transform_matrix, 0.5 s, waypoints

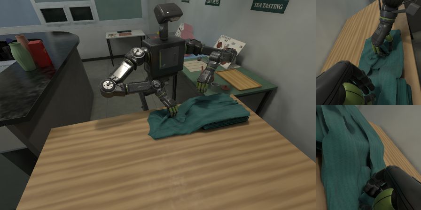R 359 -116 829, 14 6 -99, 89 43 16, 24, tips 15 27 125, 21 66 125, 4 67 125, -12 67 122, -28 69 109. L 378 87 963, 1 0 -100, -34 94 0, 4, tips 15 -37 124, 21 -56 125, 4 -57 125, -12 -57 122, -28 -59 109. Base. Camera 979 -520 1488, -70 33 -63, 45 89 -3
right matrix: -0.431 0.891 0.143 0.359 0.902 0.426 0.062 -0.116 -0.006 0.155 -0.988 0.829; gripper: 0.024; thumb: 0.015 0.027 0.125; index: 0.021 0.066 0.125; middle: 0.004 0.067 0.125; ring: -0.012 0.067 0.122; little: -0.028 0.069 0.109
left matrix: -0.941 -0.338 0.006 0.378 -0.338 0.941 0.004 0.087 -0.007 0.002 -1.000 0.963; gripper: 0.004; thumb: 0.015 -0.037 0.124; index: 0.021 -0.056 0.125; middle: 0.004 -0.057 0.125; ring: -0.012 -0.057 0.122; little: -0.028 -0.059 0.109
base: 0.000 0.000 0.000

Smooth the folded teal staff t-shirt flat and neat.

right matrix: -0.431 0.895 0.113 0.360 0.902 0.428 0.051 -0.119 -0.003 0.124 -0.992 0.829; gripper: 0.009; thumb: 0.015 0.035 0.125; index: 0.021 0.058 0.126; middle: 0.004 0.059 0.126; ring: -0.012 0.059 0.122; little: -0.027 0.060 0.109
left matrix: -0.940 -0.342 0.008 0.378 -0.342 0.940 0.007 0.088 -0.010 0.004 -1.000 0.964; gripper: 0.005; index: 0.021 -0.057 0.125; little: -0.028 -0.058 0.109
